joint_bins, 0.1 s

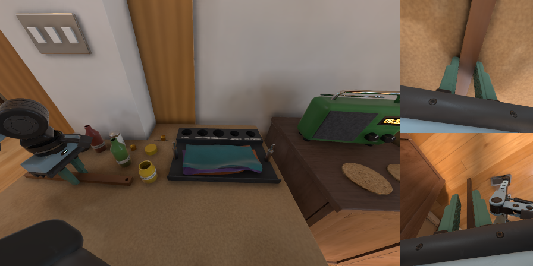R joints 142 111 -83 144 -77 105 -56, 268 -429 62, 1 0 -100, -100 -1 -1, 20. L joints 132 103 -88 130 93 -95 -46, 335 471 15, -1 0 -100, -96 -29 1, 23. Torso joints 222. Base. Head 22 38. Camera 250 32 372, 73 29 -62, 37 -93 0

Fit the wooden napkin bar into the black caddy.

128 128 128 128 128 128 128 46 129 128 130 128 130 126 128 1 128 128 128 128 128 128
